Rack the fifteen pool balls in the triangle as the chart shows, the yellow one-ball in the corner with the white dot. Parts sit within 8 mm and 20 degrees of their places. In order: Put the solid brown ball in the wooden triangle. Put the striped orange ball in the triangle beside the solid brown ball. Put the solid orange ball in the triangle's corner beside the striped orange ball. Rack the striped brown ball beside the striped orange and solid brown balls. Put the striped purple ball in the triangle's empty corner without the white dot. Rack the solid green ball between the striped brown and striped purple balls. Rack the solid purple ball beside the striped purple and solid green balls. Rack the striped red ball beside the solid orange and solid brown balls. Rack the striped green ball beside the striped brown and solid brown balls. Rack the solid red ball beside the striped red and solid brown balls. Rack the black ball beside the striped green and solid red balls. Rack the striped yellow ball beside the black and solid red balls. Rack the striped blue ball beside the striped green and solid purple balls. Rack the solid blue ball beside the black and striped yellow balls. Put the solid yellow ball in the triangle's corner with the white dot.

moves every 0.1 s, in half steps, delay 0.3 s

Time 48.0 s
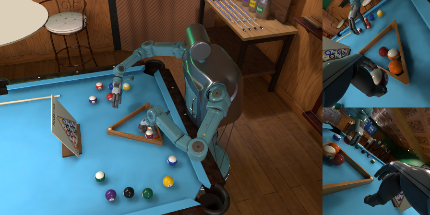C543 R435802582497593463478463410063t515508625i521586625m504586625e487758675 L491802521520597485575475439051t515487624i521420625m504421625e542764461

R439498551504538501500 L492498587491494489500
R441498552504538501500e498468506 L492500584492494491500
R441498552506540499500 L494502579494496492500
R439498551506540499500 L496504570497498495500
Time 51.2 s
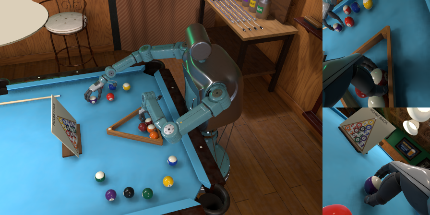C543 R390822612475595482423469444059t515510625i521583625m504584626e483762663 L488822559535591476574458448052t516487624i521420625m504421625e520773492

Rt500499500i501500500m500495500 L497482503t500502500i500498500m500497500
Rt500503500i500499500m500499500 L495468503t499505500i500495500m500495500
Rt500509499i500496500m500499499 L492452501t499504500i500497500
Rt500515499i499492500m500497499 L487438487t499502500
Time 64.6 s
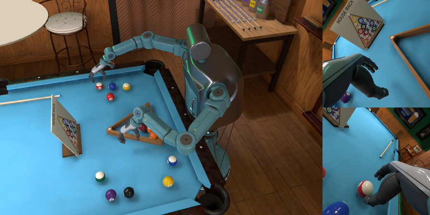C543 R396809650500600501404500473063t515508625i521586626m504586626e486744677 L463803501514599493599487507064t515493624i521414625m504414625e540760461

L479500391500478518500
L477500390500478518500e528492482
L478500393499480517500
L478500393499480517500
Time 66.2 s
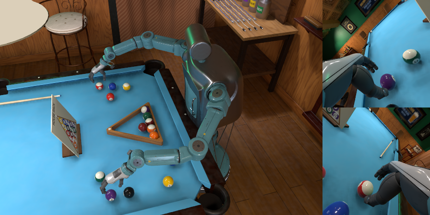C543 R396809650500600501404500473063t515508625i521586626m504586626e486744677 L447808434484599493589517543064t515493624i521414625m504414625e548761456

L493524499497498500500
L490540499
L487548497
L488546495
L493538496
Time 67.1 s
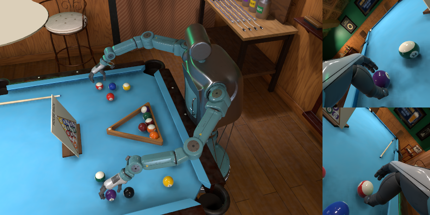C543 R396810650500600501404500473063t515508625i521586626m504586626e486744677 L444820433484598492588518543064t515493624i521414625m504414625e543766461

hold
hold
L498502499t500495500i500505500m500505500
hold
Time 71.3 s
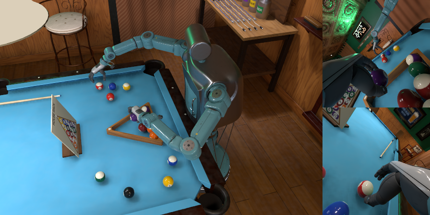C543 R396809650500600501404500473063t515508625i521586626m504586626e486744677 L468803557473588540552548429051t515487625i521421625m503422625e538770467

L508520540
L504520517
L502512504
hold
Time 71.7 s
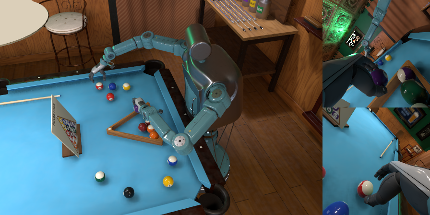C543 R396809650500600501404500473063t515508625i521586626m504586626e486744677 L472805575475587543542550424051t515487625i521421625m503422625e532775476

hold
R500510500 L498510499
R498522499499500502500 L498524499
R498534496497500500500 L500540500
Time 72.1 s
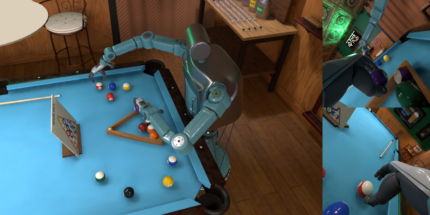C543 R396809650500600501404500473063t515508625i521586626m504586626e486744677 L472807576475587543543550424051t515487625i521421625m503422625e533776476

R498542499 L499550502500498500500
R500540500 L499548502
R498532499 L500538500
R498522499 L501526498
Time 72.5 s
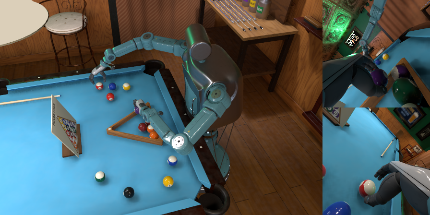C543 R395815650500600499404500473063t515508625i521586626m504586626e485748675 L472813576475587543543550425051t515487625i521421625m503422625e534779478

R500514500 L501516498
R501506498 L500506500
hold
hold
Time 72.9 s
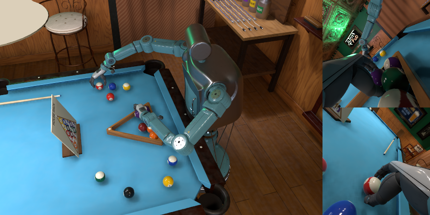C543 R395821650500600499404500473063t515508625i521586626m504586626e484751673 L472821576475587543543550425051t515487625i521421625m503422625e534781479

hold
R499502502t500505500i500496500m500495500 L500502500t501493500i500504500m500502500
Lt500501500i500501500m500501500
Ri500496500m500495500 Li500499500m500499500
Rt500504500i500495500m500495500 Lt500501500i500498500m500498500
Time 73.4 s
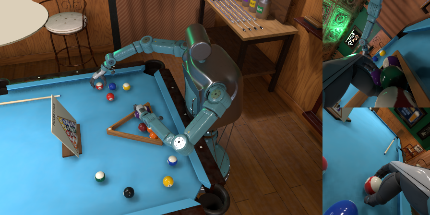C543 R395822650500600499404500473063t515508625i521586626m504586626e485751673 L472821576474586543543550425051t515487625i521421625m503422625e534781479

Rt500504500m500495500 L501494498t500501500i500497500m500497500
Rt500499500i501500500m500499500 L503482497t500502500i500497500m500497500
Rt500505499i500498499m500499499 L502464491t500504500i500495500m500494500
Rt500511499i500495499m500498499 L504448483500498500500t500502500e501476477
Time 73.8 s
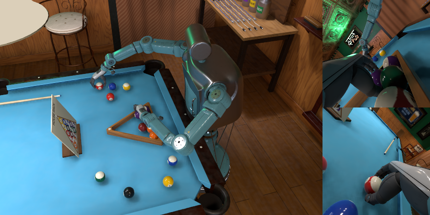C543 R395822650500600499404500473054t516512625i521581626m504580626e484751673 L472821576475587543543550425056t515490625i521419625m503420625e534781478

Rt500514499i500492499m500496499 L501438464500492497500m501497500e511474468
L492436444500486497500
R500492500t501514498i500490499m500494499 L482452422498476496500
R500480500 L472472406498466496500
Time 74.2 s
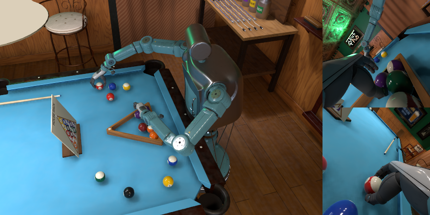C543 R395822650500600499404500473052t515513624i521580625m504580625e484751673 L472813573474587542544550425063t515493625i521414625m503414625e536777474

R500460500 L467488399498462493500
R505444494e504464517 L464494397498462493500
R517432480500502497500 L463496398497462495500
R529430462499502494500 L463498398497462495500
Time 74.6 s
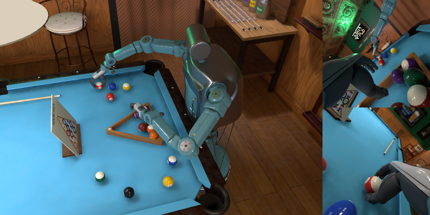C543 R395819650500600500404500473051t515513624i522580625m504579625e485749674 L468804555469588536560547435064t515492625i521414625m504414625e544775466

R546448439501504490500 L463498398497462495500
R557470420502506488500 L463500398497462495500
R563488412502508486500 L463498398497462495500
R564494411500510484500e489478483 L463498398497462495500
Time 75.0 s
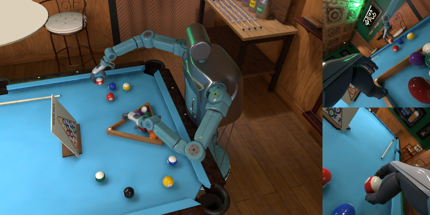C543 R400806644503600499403502474051t515513624i522580625m504579625e487740679 L459803533465590525578543454064t515492625i521414625m504414625e550775462

R566498412501510483500 L461498400497462495500
R564498411503508484500 L460498399497462495500
R564498411502508486500 L460496399497462495500e488488498
R564496411500508484500 L461496400497462495500
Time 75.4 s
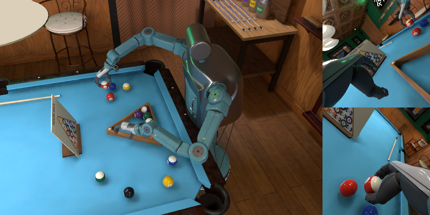C543 R414803625513599500403512481051t515513624i522580625m504579625e485736676 L451803511464592513589538477064t515492625i521414625m504414625e552774460

R566498412501508483500e477488452 L463496398497462495500
R566498412501508483500e478486448 L461498400497462495500
R564498411502508486500e479490444 L461500400497464495500
R564498411502508486500e480494439 L463502404497470495500
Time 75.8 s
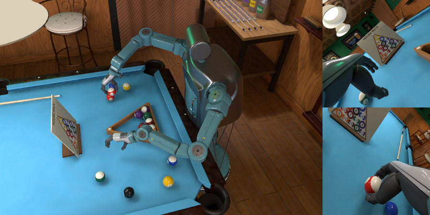C543 R428803606524597500404523487051t515513624i522580625m504579625e481734667 L443803489466594502594534502064t515492625i521414625m504414625e549772460

R566500412501508483500e481496432 L467508418498482496500
R564498411500508484500e484498429 L472514437498492499500
R564498411500508484500e486500426 L480518462499496502500
R566498412502508486500e490502424 L489520485
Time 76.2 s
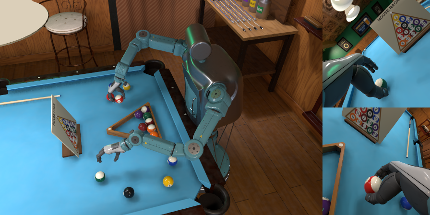C543 R442803588534594500406534493051t515513624i522580625m504579625e476732654 L435803468471595493592530523064t515492625i521414625m504414625e543769463

R565498413502508486500e495504422 L495514496
R563498412500508484500e499506421
R566500412500508484500e503508419
R564498411502508486500e508508416
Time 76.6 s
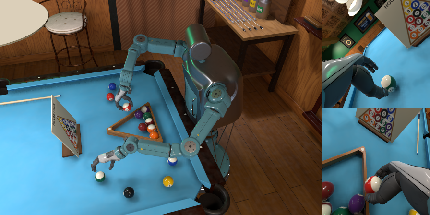C543 R456802568544590498410544499051t515513624i522580625m504579625e474733638 L431807461471595492592530526064t515492625i521414625m504414625e540769465

R565498413502508488500e514510415
R562502416501506490500e517512420
R553508430e518512432
R541516445500502497500e516514446
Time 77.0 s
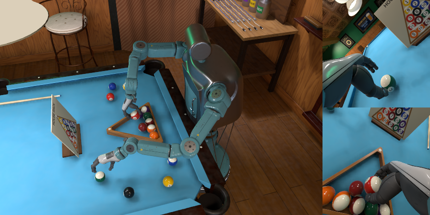C543 R470802549554584496416554505051t515513624i522580625m504579625e476735620 L431807461471595492592530526064t515492625i521414625m504414625e540770465

R524520468e511514468
R510522488498500499500e504512485
R501512496
hold
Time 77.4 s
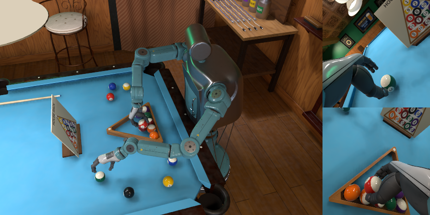C543 R481804536557582495418557507051t516513624i522580625m504579625e479738608 L431807461471595492592530526064t515492625i521414625m504414625e540770465

hold
hold
hold
hold
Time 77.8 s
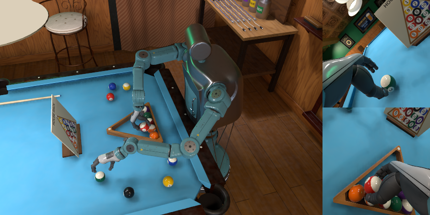C543 R482807535557582495418557507051t516513624i522580625m504579625e479738608 L431807461471595492592530526064t515492625i521414625m504414625e540770465

R500510500 L496512499
R498524499 L491524498
R497540497502500501500e504534493 L487542494
R497550497e505548494 L484552494499500502500
R500548497e505552497 L484550494
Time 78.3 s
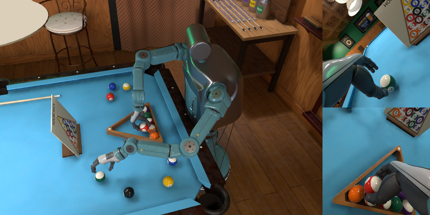C543 R482809534557582495418557507051t516513624i522580625m504579625e479740607 L430810460471595492592530526064t515492625i521414625m504414625e540770466

R501538498e506546499 L487538497
R502526501e504534501 L491526498
R500516500e504522501 L497516497
Ri498491499m501494499 L498508499
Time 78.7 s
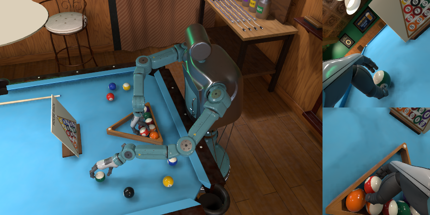C543 R481819534557582495418557507051t516513624i522580625m504579625e480750607 L427819459470595492592531526064t515492625i521414625m504414625e536773470

hold
hold
hold
R500500500t500507500i500495500m500497500 Lt500496500i500505500m500505500
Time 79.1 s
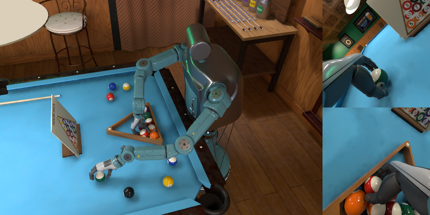C543 R481821534557582495418557507051t516513624i521580625m504579625e481753607 L427822459470595491592531525064t515492625i521414625m504414625e535773472

Rt499500500i501500500m500499500 L498502499
Rt500499500i500501500m500501500 Lt500496500i500505500m500505500
R500498500t500499500i500502500m500502500 Lt500496500i500505500m500505500
R499492502t500498500i499502500m500502500 Lt500496500i500505500m500505500
R496482502t500497500i500503500m500503500e498502506 Lt500501500i499500500m500505500
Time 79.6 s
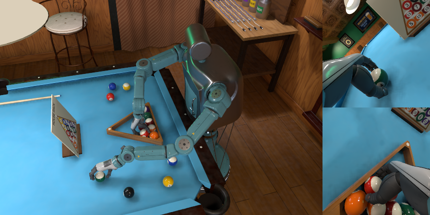C543 R481821534557582495418557507053t515512624i521581625m504580626e481753607 L426822459470595491592531526057t515489625i521418625m504418625e535773472

R490468502t500496500i500504500m500504500e498502506 Lt500497500i500501500m500500499
R482454506 Lt500491499i500504499m500501499
R469442518500496503500i500501500 Lt501485498i500508499m500502499
R458438535499490507500 L500498500
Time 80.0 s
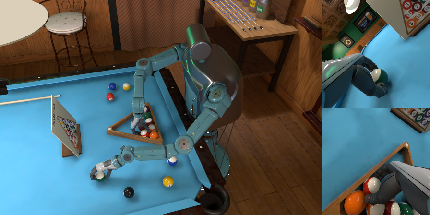C543 R481818534557582495418557507058t515510624i521584625m504583626e481753608 L426822459470595491592531525054t515490625i521420625m504422625e535773472

R450450557497484513500 L500490500t501486498i499510499m500505499
R443468575494480516500 L500480500t501487499
R441486586493478518500 L500464503
R441494589495478519500e486486598 L503448505501500498500i500510499m500505500
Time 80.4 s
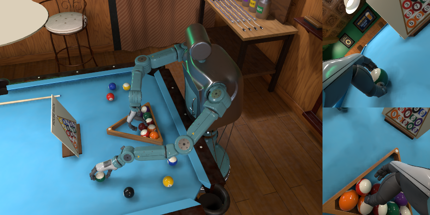C543 R473807540553584497416554503063t515508624i521586625m504585626e477747616 L426822459470595491592531525052t515487624i521420625m504421625e535773472

R444500589495478519500e493488596 L509432518501502496500
R444500589495478519500e500492597 L516428537501504490500
R444500592495478519500 L525444563501504483500
R443498590495478519500 L534466584504506477500
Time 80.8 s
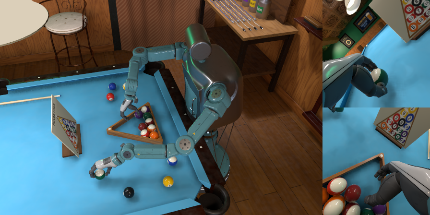C543 R460804558541591501410541487063t515508624i521586625m504585626e474744636 L427814460471595492592530525051t515488624i521421625m504422625e536770468

R443500590496480517500 L540482593505508473500
R443500590497480519500 L540492596505508473500
R444500589495478519500e530496583 L540498599505506473500e479490516
R444500589495478519500 L542498600505508473500e473490519
